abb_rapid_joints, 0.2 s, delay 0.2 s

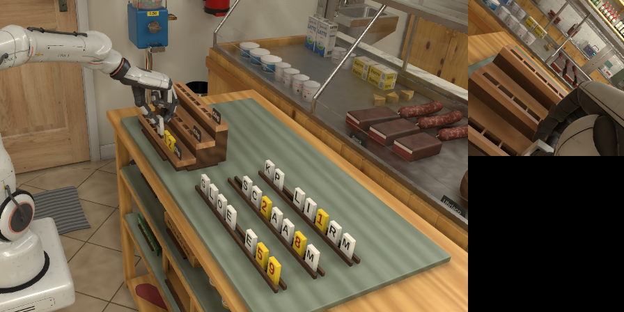R joints -41 -8 116 -63 54 50, 534 255 111, 19 -11 -98, 98 3 19, 7, tips 21 51 176, 34 79 178, 9 80 178, -14 61 79, -31 60 72. Torso joints 345. Base. Camera 86 -1033 784, 42 75 -51, 89 -45 6
MoveAbsJ [-41.2,-8.1,115.8,-62.8,54.1,49.8], vmax, fine, tool0;
g_MoveTo 6.8;
Set_thumb [21.4,51.4,176.3];
Set_index [33.7,79.4,178.1];
Set_middle [9.0,79.6,177.7];
Set_ring [-14.2,60.6,79.1];
Set_little [-31.4,59.9,72.4];
Set_torso [345.0];
Set_base [0.0,0.0,0.0];

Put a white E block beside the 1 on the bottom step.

MoveAbsJ [-40.6,-7.9,116.5,-62.0,52.8,50.4], vmax, fine, tool0;
g_MoveTo 0.0;
Set_thumb [23.4,70.1,170.1];
Set_index [32.0,70.8,175.0];
Set_middle [8.0,71.6,173.8];
Set_ring [-14.7,60.4,79.1];
Set_little [-30.9,59.8,72.5];
